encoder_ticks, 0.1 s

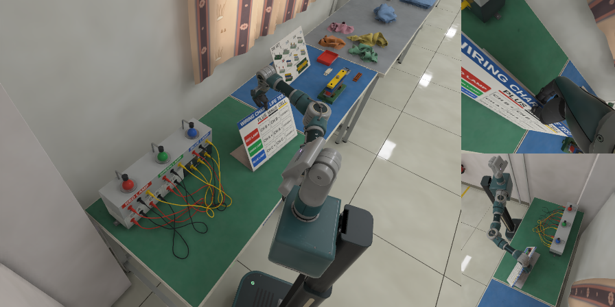R joints 74 90 -70 61 -103 84 167, 333 -715 236, -54 -2 -84, 79 -36 -49, 0, tips 15 38 123, 21 50 124, 5 51 124, -13 50 122, -28 51 109. Torso joints 741. Base. Camera 137 481 1249, 19 -62 -76, -94 -34 5
2888,3071,1252,2738,880,3004,3952,0,15,38,123,21,50,124,5,51,124,-13,50,122,-28,51,109,741,0,0,2048

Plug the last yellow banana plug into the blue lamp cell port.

2894,3049,1265,2760,866,3015,3953,0,20,73,104,19,31,114,5,45,120,-11,43,119,-27,49,108,741,0,0,2048
